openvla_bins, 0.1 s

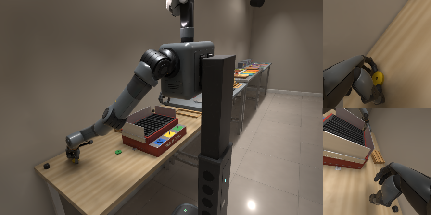R 33 -52 1601, 6 94 33, -95 16 -28, 39, tips 16 19 124, 26 74 125, 6 75 125, -13 40 67. L -538 334 1120, -5 96 27, 62 25 -74, 21, tips 17 -20 107, 26 -72 108, 6 -44 69, -13 -41 61. Base. Camera 656, -6 -94 -33

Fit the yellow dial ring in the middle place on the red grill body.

128 128 128 128 128 128 105 128 128 128 128 128 128 128 128 128 128 128 128 127 126 127 128 128 128 16 128 128 128 128 128 128 128 128 128 128 128 128 128 128 128
